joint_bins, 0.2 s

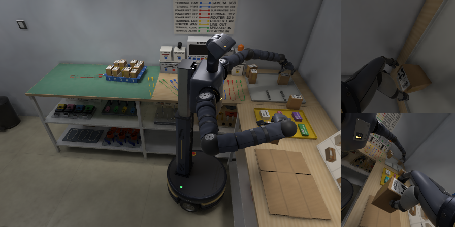R joints 103 77 -86 100 147 -79 -64, 429 -272 317, 0 34 -94, 0 94 34, 51, tips 15 13 124, 24 79 125, 7 79 125, -10 43 56, -22 41 51. L joints 91 64 -114 39 88 -33 -16, 576 774 108, -9 49 -87, -99 -17 0, 89, tips 15 5 124, 24 -99 125, 6 -99 125, -10 -40 66, -21 -40 59. Torso joints 679. Base. Camera 243 -1225 1091, -28 73 -62, 94 34 -3

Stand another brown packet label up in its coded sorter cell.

128 128 128 128 128 128 128 95 128 128 128 128 128 128 128 128 128 128 128 128 128 128 128 123 124 120 122 140 136 126 235 128 128 128 128 128 128 128 128 128 128 128 128 128 128 128 128 128 128 128
